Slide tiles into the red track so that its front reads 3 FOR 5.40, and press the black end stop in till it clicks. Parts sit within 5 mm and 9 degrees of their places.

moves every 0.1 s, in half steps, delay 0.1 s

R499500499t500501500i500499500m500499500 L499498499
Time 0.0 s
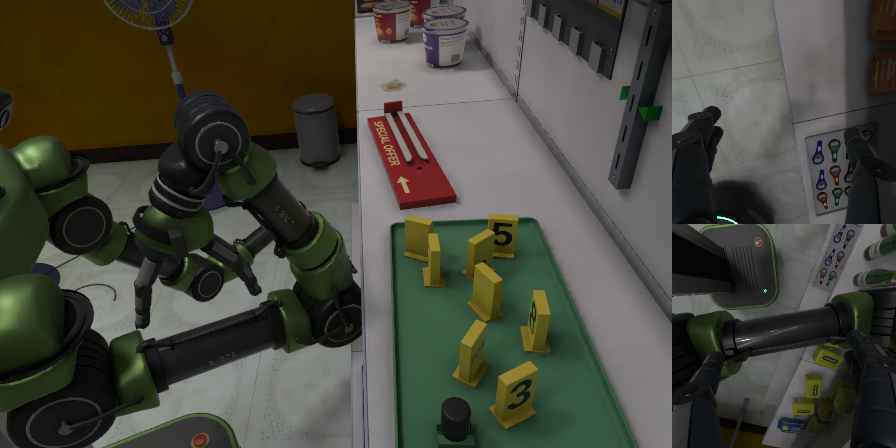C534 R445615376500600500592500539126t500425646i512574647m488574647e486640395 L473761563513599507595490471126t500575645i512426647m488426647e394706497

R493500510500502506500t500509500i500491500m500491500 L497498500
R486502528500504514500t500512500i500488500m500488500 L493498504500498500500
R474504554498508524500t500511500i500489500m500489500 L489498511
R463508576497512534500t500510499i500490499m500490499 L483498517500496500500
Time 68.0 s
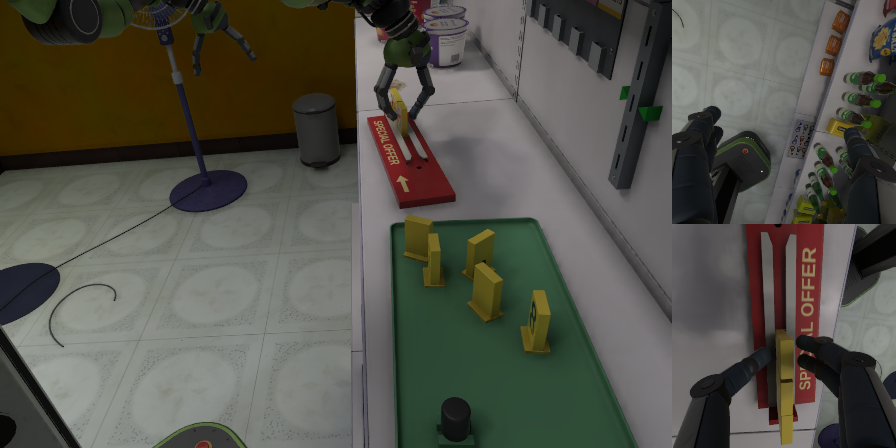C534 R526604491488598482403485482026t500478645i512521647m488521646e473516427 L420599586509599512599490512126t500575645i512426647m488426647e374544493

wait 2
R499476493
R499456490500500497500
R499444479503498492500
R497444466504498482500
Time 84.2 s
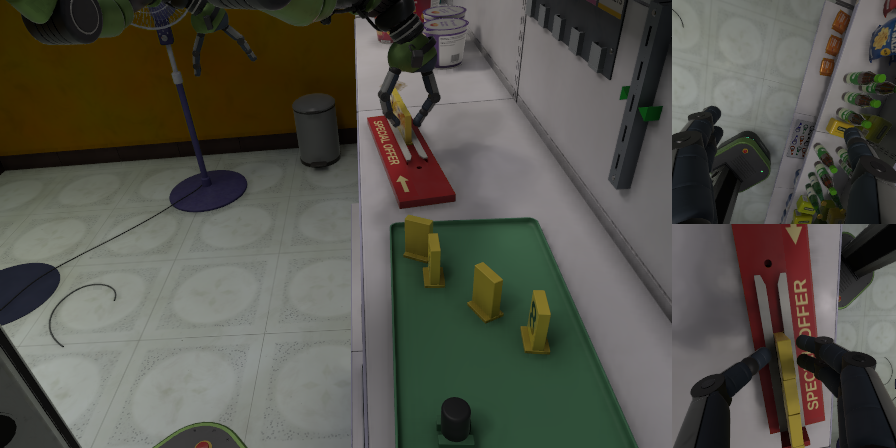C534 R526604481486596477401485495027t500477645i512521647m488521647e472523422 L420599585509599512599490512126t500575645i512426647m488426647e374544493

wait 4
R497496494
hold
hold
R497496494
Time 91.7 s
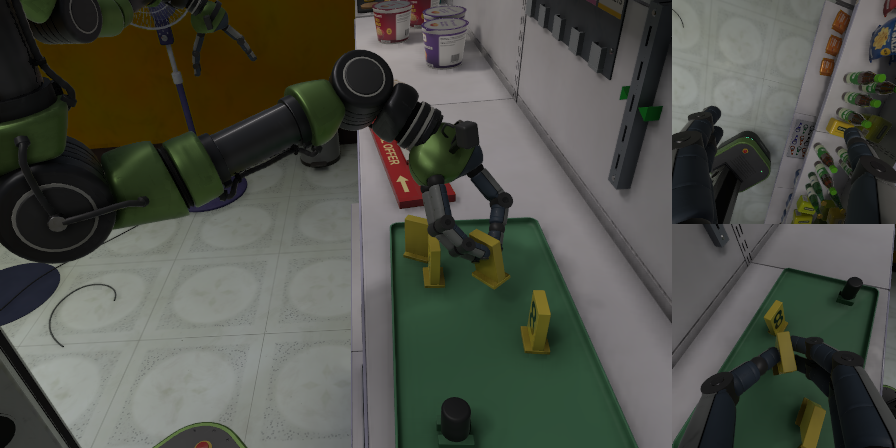C534 R536595371537568436411506454006t500488644i512512646m488511646e425560354 L420599585509599512599490512126t500575645i512426647m488426647e374544493

R493488541490458473500
R491492542490458476500
R490494544490456476500
R490496544490456476500
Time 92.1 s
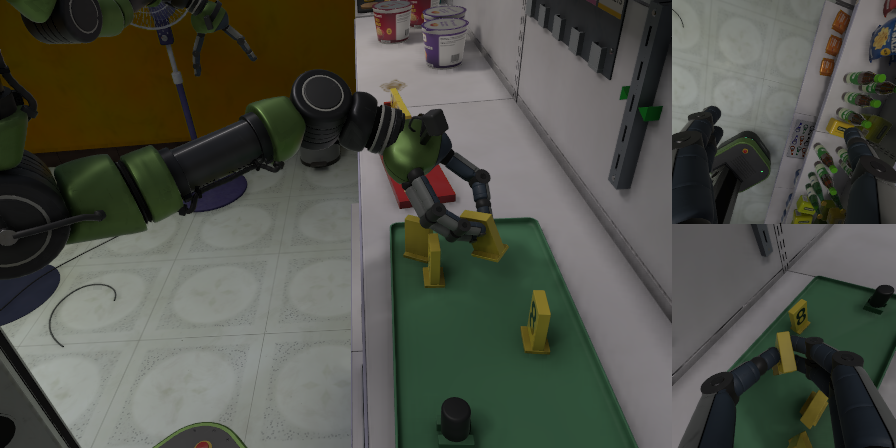C534 R535593378561557445427515433006t500488644i512512646m488511646e417559348 L420599585509599512599490512126t500575645i512426647m488426647e374544493

R490496544492456477500
R491496545490456479500
R493496544492454480500t500527484i500476487
R494496545492454480500
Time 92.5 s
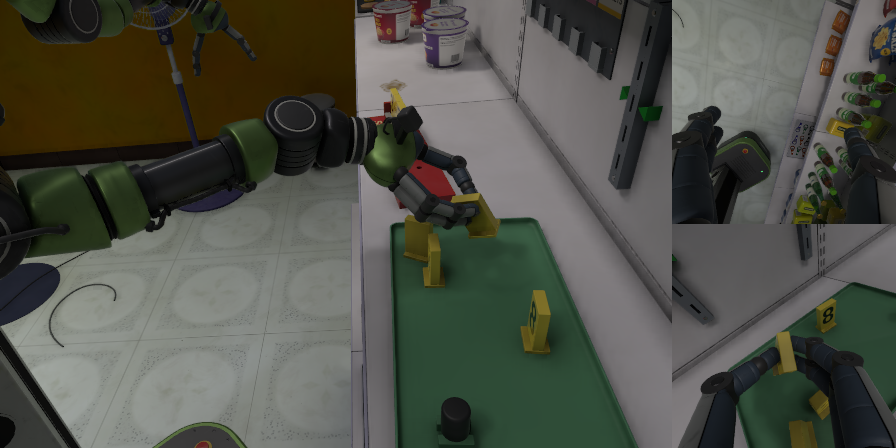C534 R534592387580545461449519416006t500488644i512512646m488511646e412557343 L420599585509599512599490512126t500575645i512426647m488426647e374544493

R493498544490454482500
R493498547490454482500
R491498548490454482500
R493496549490454484500
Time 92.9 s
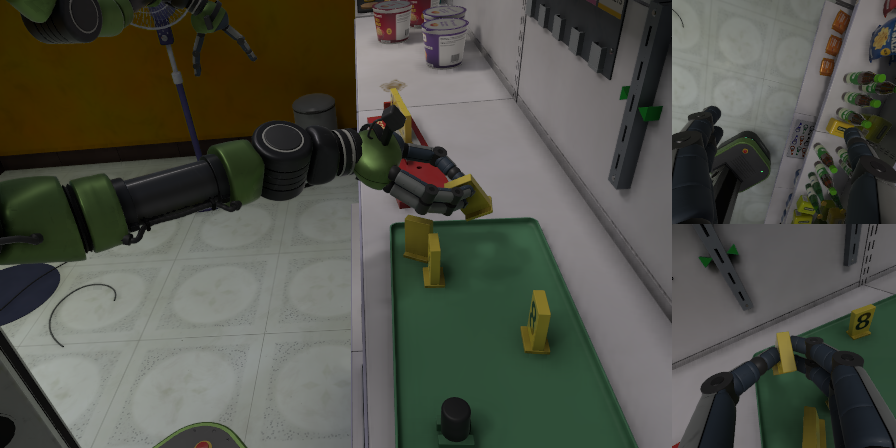C534 R533591395592534482475518405006t500488644i512512646m488511646e408556342 L420599585509599512599490512126t500575645i512426647m488426647e374544493

R493498549490452487500
R494500548489452489500
R494502548489452491500
R495502549489452491500
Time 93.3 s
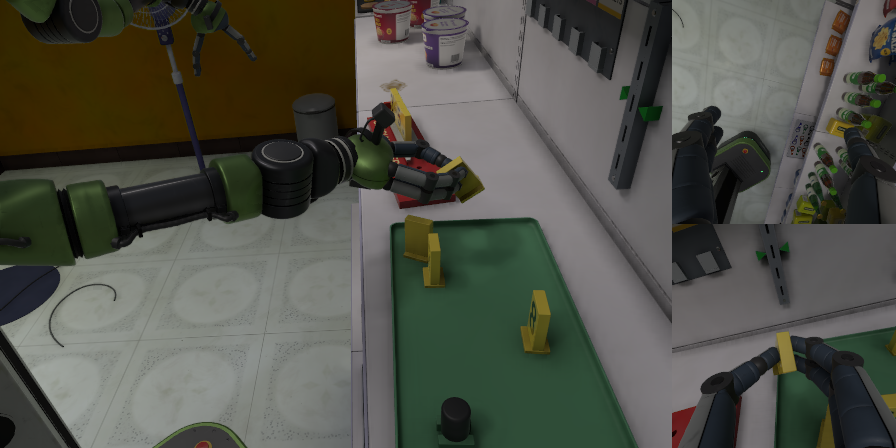C534 R533590405596526506503512401006t500488644i512512646m488511646e406556344 L420599585509599512599490512126t500575645i512426647m488426647e374544493

R495500549487452493500
R495502549486454494500
R495502547484454496500
R495502547483454497500
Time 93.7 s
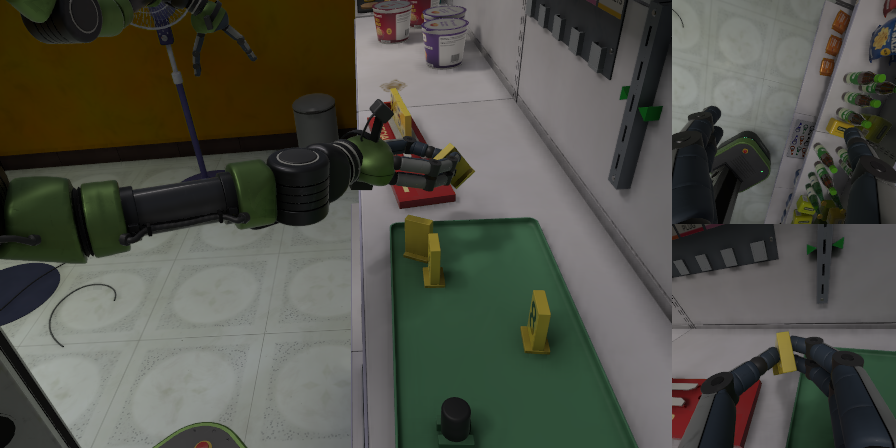C534 R532591414592524529529504404006t500488644i512512646m488511646e408557348 L420599585509599512599490512126t500575645i512426647m488426647e374544493

R497502545482454498500
R497502545480454500500
R498502544480454500500
R498502544479454501500
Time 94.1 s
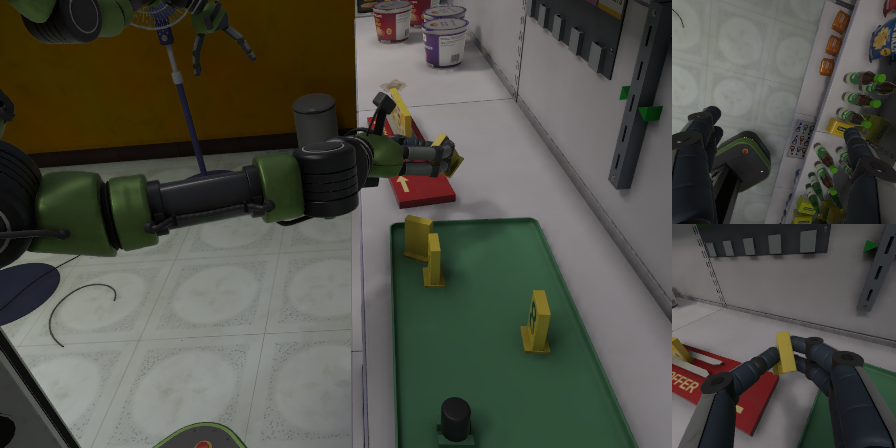C534 R531591423582528550553493416006t500488644i512512646m488511646e414559352 L420599585509599512599490512126t500575645i512426647m488426647e374544493

R497502542477456500500
R498502541476456501500
R498502541476458501500
R500502542475458503500
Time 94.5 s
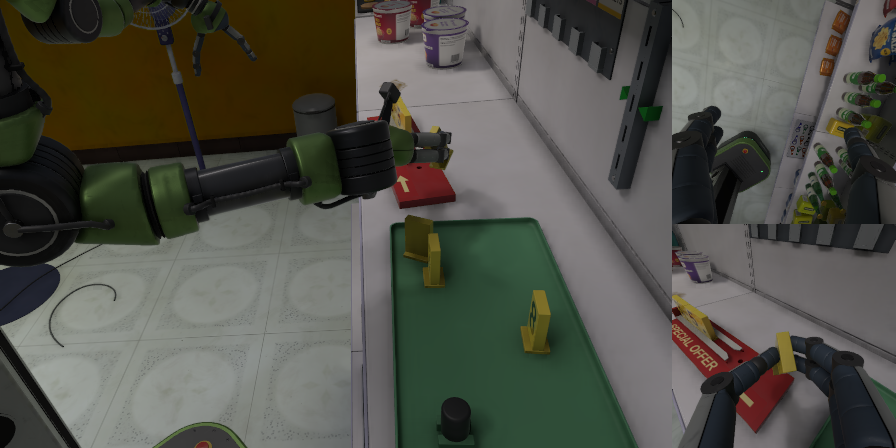C534 R530592432565537566575482436006t500488644i512512646m488511646e424560356 L420599585509599512599490512126t500575645i512426647m488426647e374544493

R498502544475458503500
R500502542473458504500
R498502544473458504500
R498504544472460505500t500526485m500475487
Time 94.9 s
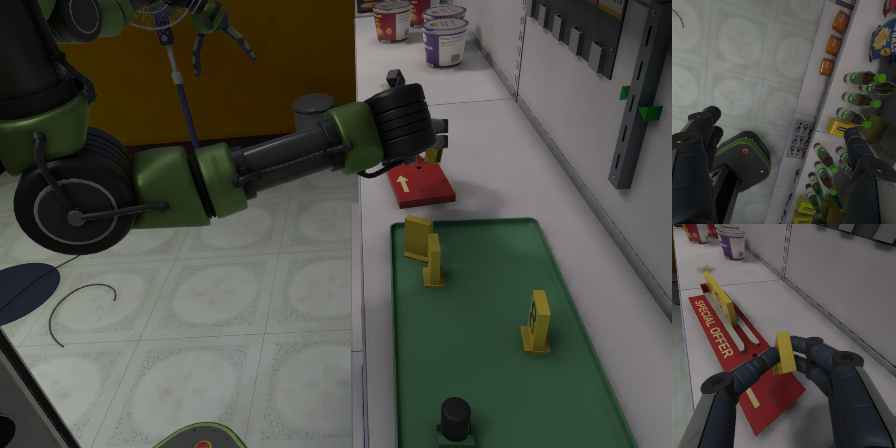C534 R530593439550547573587476456006t500488644i512512646m488511646e436561360 L420599585509599512599490512126t500575645i512426647m488426647e374544493

R500506542472460508500
R498510541470462510500
R500518537469464514500
R500526531469468517500
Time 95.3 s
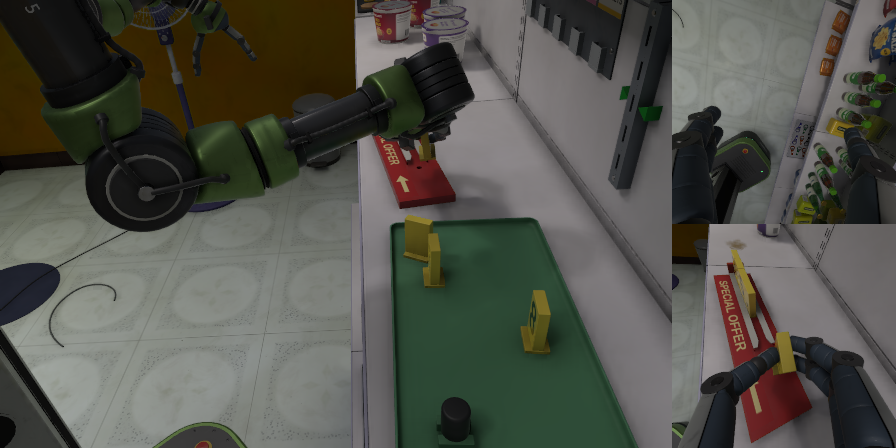C534 R529596447528564572596476484006t500488644i512511646m488511646e450559366 L420599585509599512599490512126t500575645i512426647m488426647e374544493

R501530521472474517500
R501532513477480514500
R499522504
R497512500494494506500
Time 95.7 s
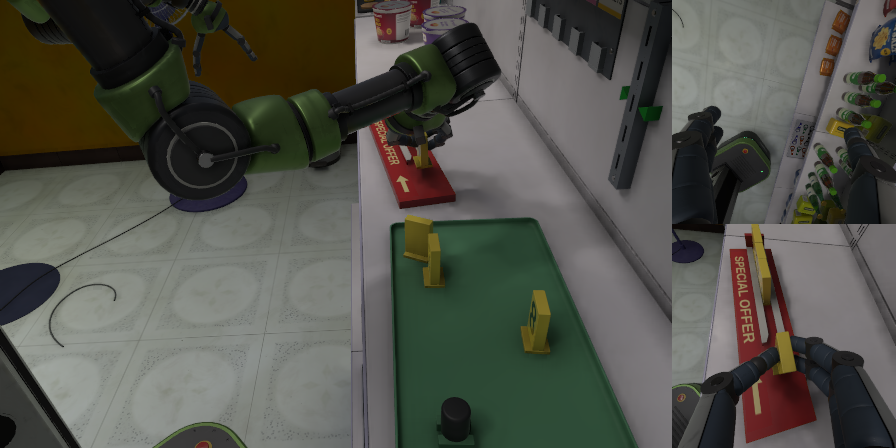C534 R529601449516573566598482497006t500488644i512511646m488511646e460555372 L420599585509599512599490512126t500575645i512426647m488426647e374544493

hold
R499498499499500501500
hold
hold
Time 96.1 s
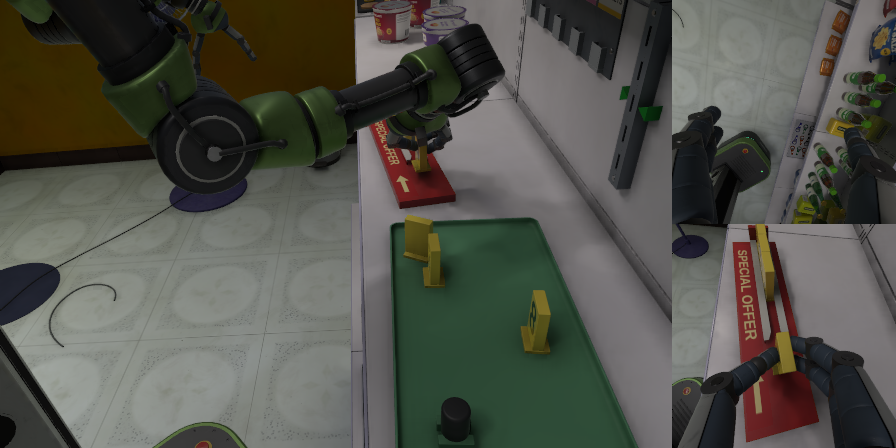C534 R529602449514574565598483498006t500488644i512511646m488511646e461555373 L420599585509599512599490512126t500575645i512426647m488426647e374544493

hold
R500508500
R500516503
R499520510499500501500
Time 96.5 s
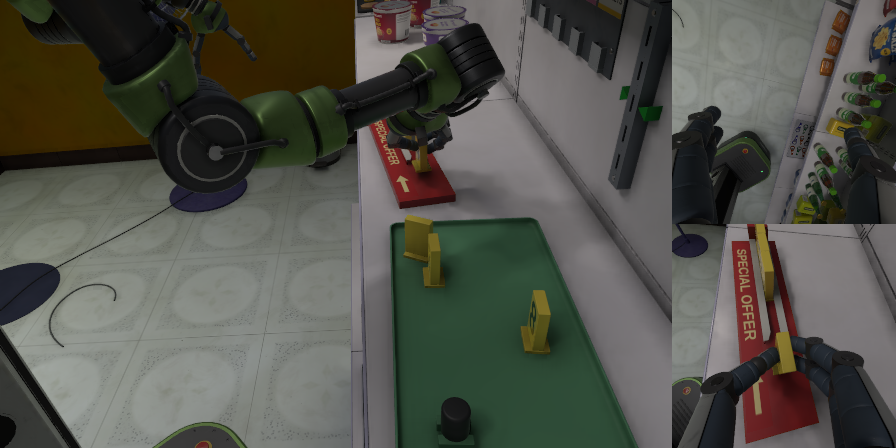C534 R529603450514574565598483498006t500488644i512511646m488511646e461555373 L420599585509599512599490512126t500575645i512426647m488426647e374544493

R498516516
R497508523
R497504525500500500500
R497504528
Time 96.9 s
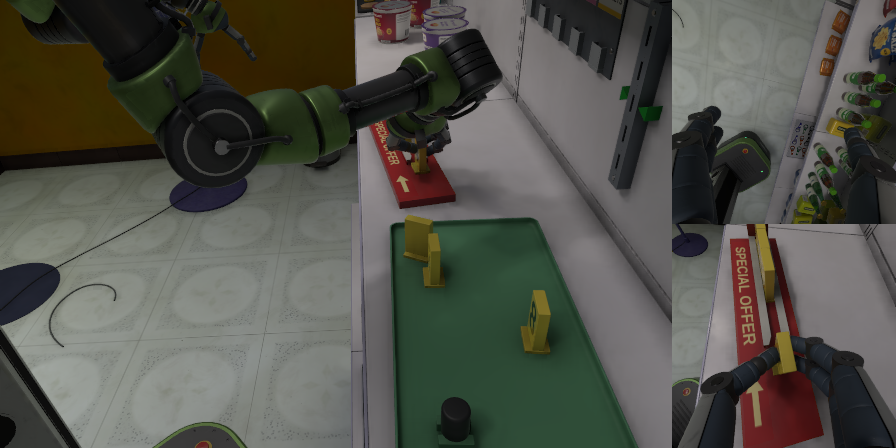C534 R529604454514575565599483498006t500488644i512512646m488511646e463554375 L420599585509599512599490512126t500575645i512426647m488426647e374544493

R496502530
R497502528
R496500527
hold
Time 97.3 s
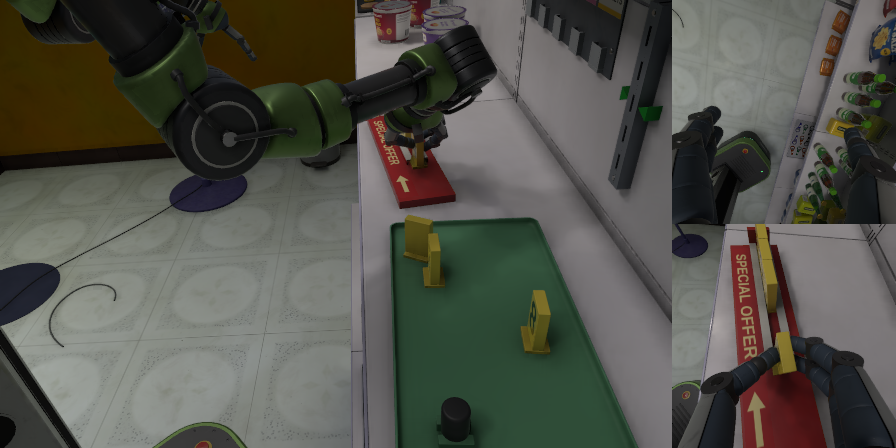C534 R528604458514575565599483498006t500488644i512511646m488511646e464553377 L420599585509599512599490512126t500575645i512426647m488426647e374544493

hold
hold
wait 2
R497500514
R496500530
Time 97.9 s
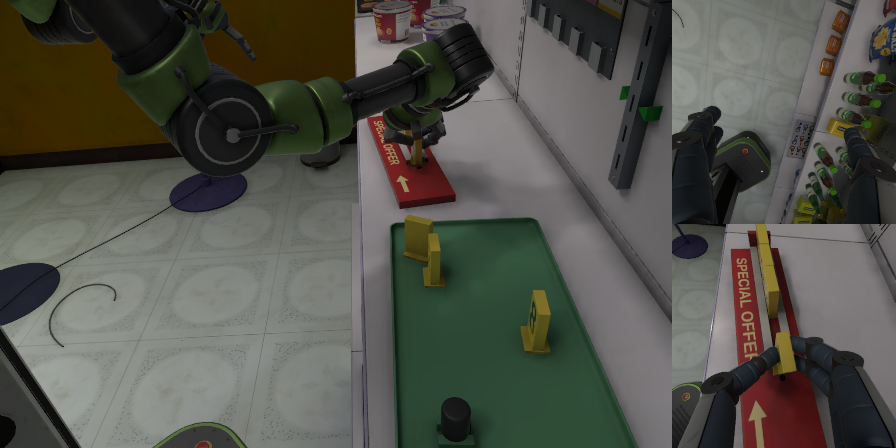C534 R528604459514575565599483498006t500488644i512512646m488511646e464553378 L420599585509599512599490512126t500575645i512426647m488426647e374544493

R494500548500502497500
R494500557
R494500551
R494500540t500520490i500481491m500480490
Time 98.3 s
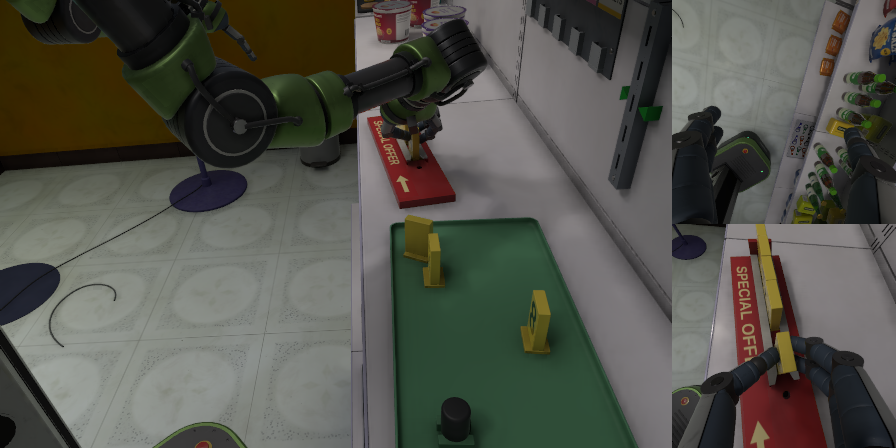C534 R527604467515575565598482497006t500488644i512512646m488511646e466552382 L420599585509599512599490512126t500575645i512426647m488426647e374544493

Rt500507497i500493497m500493497
R497500508t500499500i500501500m500501500
Rt500498500i500502500m500502500
Rt500497500i500503500m500503500
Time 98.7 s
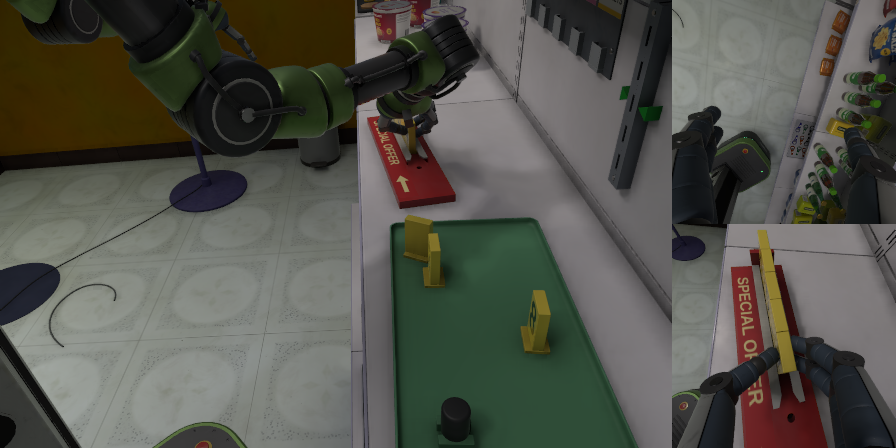C534 R527604471516575565598482497009t500486644i512513646m488513647e466551383 L420599585509599512599490512126t500575645i512426647m488426647e374544493

R501500499t500496500i500503500m500504500
Rt500492501i500507500m500509500
Rt500494501m500507500
hold
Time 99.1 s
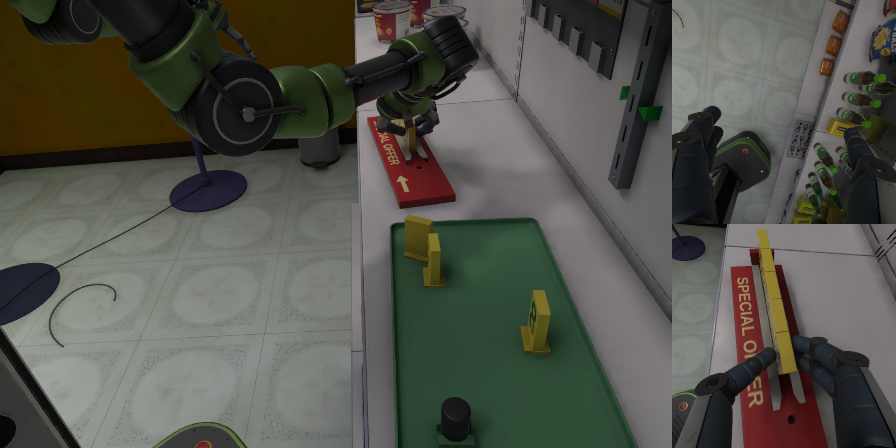C534 R527605471516575565598482497020t500481645i512518646m488518647e466551383 L420599585509599512599490512126t500575645i512426647m488426647e374544493

hold
Rt500499500
hold
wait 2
R499480496
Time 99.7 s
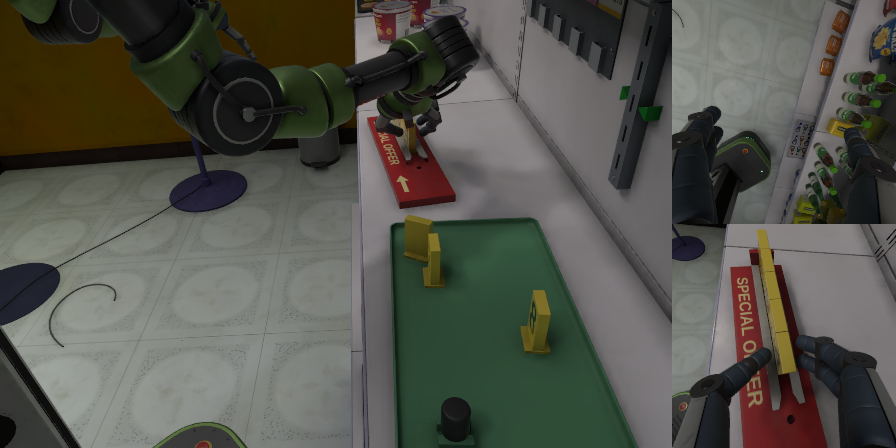C534 R527604471516575565598482497026t500478645i512521646m488521647e466551383 L420599585509599512599490512126t500575645i512426647m488426647e374544493

R499462493
R497446483500512500500
R495444469500524500500
R491456453501536501500
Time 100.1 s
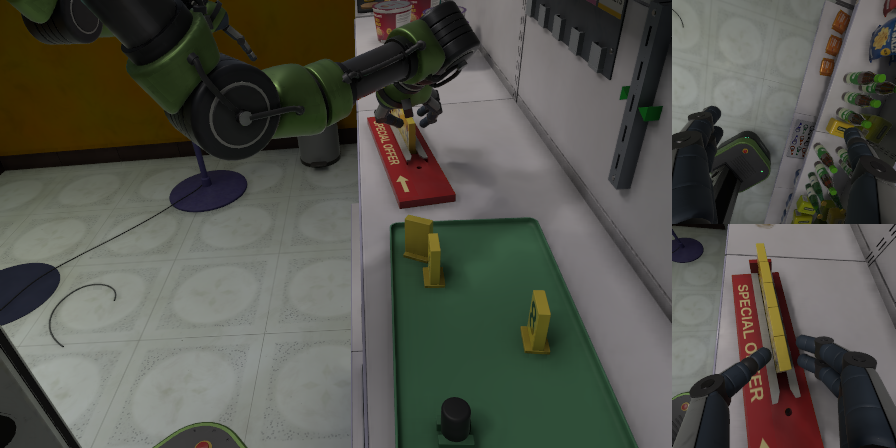C534 R527597469519575563598482491026t500478645i512521646m488521647e463553381 L420599586509599512599490512126t500575645i512426647m488426647e374544493

R489470443501542501500
R489484441501546501500
R491492439500546500500
R489498441501548499500
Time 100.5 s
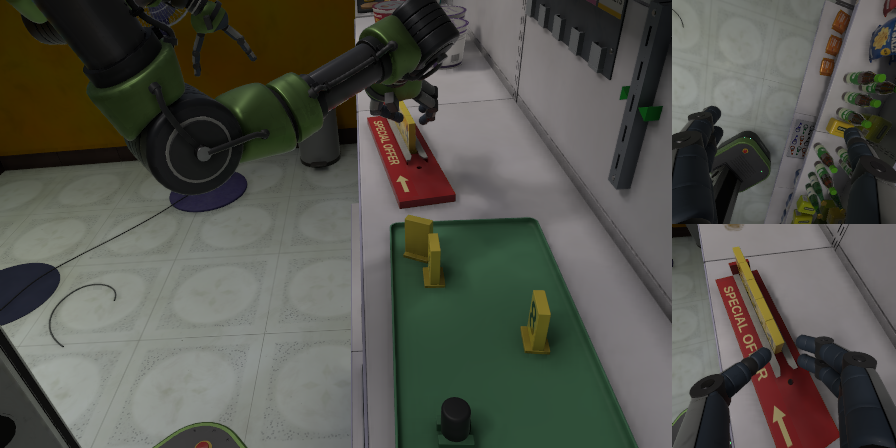C534 R526594460534575557593483467026t500478645i512521646m488522647e453557373 L420599585509599512599490512126t500575645i512426647m488426647e374544493

R491500442501548499500
R491500445501548499500
R491498445500546500500
R492498446500546500500
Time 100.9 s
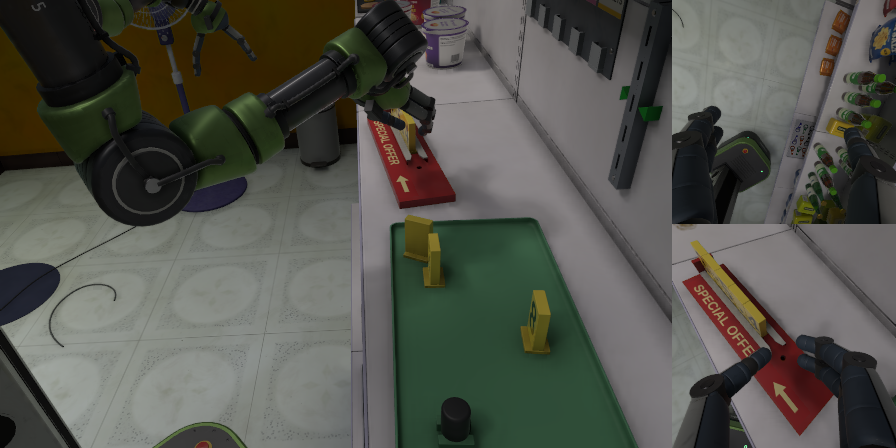C534 R525594450549575545580483443026t500478645i512521646m488522647e442560365 L420599585509599512599490512126t500575645i512426647m488426647e374544493

R492498446500546500500
R492500449501548499500
R492500449501548499500
R493500450501548499500
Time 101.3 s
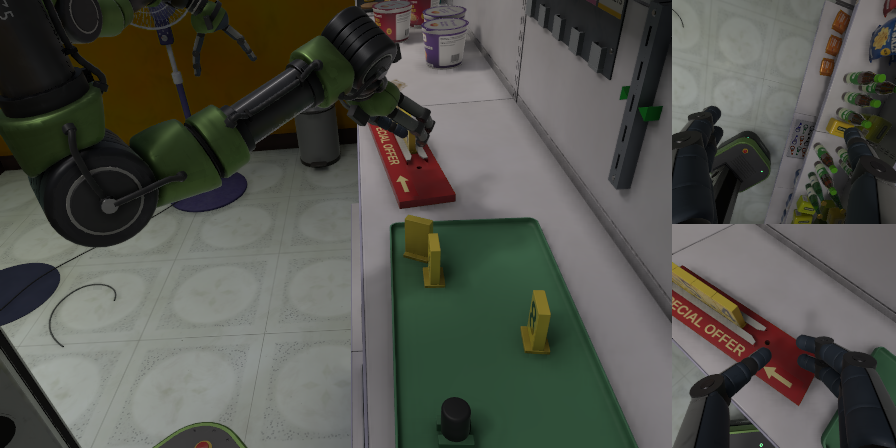C534 R524594442559575530562483423026t500478645i512521646m488522647e433561359 L420599585509599512599490512126t500575645i512426647m488426647e374544493

R493500450500546500500
R493498450500546500500
R493500450500546500500
R493500450500548500500
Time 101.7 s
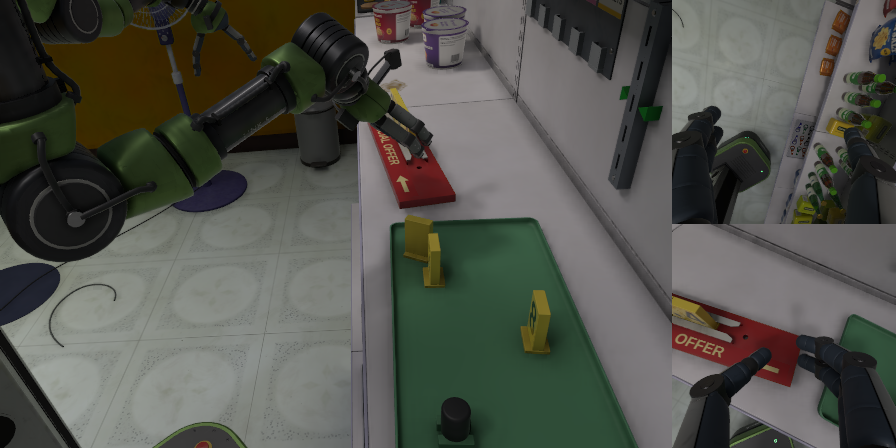C534 R523594433565575513539483409026t500478645i512521646m488522647e428560354 L420599585509599512599490512126t500575645i512426647m488426647e374544493

R493500450500548500500
R493498450500548500500
R493500450500546500500
R493498450501546499500
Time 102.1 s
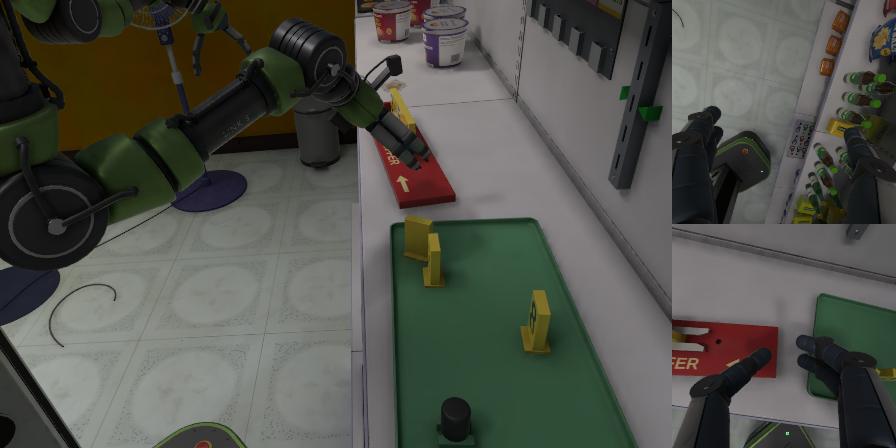C534 R522594425566575495512483402026t500478645i512521646m488522647e425560351 L420599585509599512599490512126t500575645i512426647m488426647e374544493

R495498449501546499500
R495500446500548500500
R495500446500548500500
R495500446499548499500
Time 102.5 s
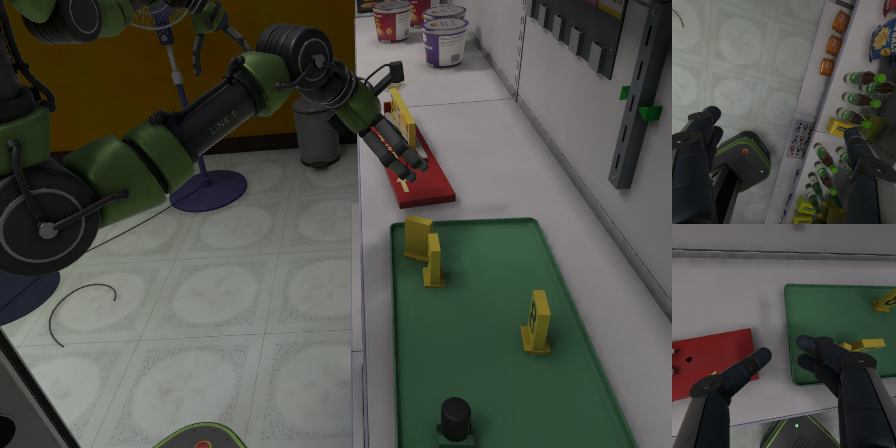C534 R521594416562575478486483403026t500478645i512521646m488522647e424560350 L420599585509599512599490512126t500575645i512426647m488426647e374544493

R495500443499548499500
R495500441500548500500
R496500439500546500500
R495498438500546500500
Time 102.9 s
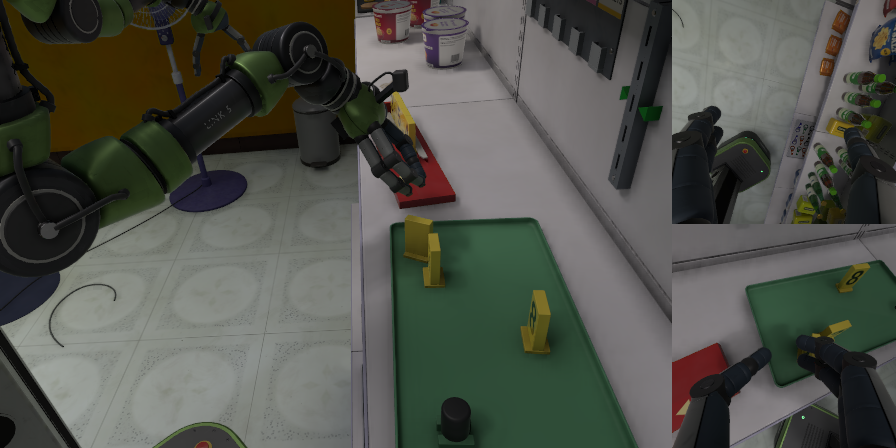C534 R520594406554575461460483410026t500478645i512521646m488522647e424560349 L420599585509599512599490512126t500575645i512426647m488426647e374544493

R496498439500542500500
R496500448500534500500
R496500459500526500500
R497500475
